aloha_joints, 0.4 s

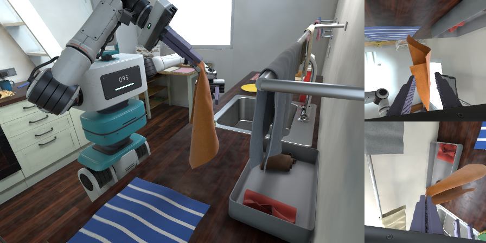R joints 106 23 -52 100 -107 100 -24, 515 -40 1335, 68 31 -66, -70 3 -71, 2. L joints 111 83 -122 122 2 25 -100, 460 147 1139, 44 -89 -13, 90 44 0, 45. Torso joints 397. Base. Camera 823 -566 1444, -52 73 -44, 83 55 -6
[1.930, 1.447, -2.126, 2.134, 0.040, 0.429, -1.746, 0.35, 1.846, 0.408, -0.913, 1.744, -1.869, 1.751, -0.422, 0.01, 0.397, 0.000, 0.000, 0.000]

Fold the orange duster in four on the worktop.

[1.909, 1.399, -2.105, 2.192, 0.078, 0.295, -1.767, 0.35, 1.981, 0.401, -1.092, 1.746, -1.868, 1.770, -0.184, 0.02, 0.398, 0.000, 0.000, 0.000]
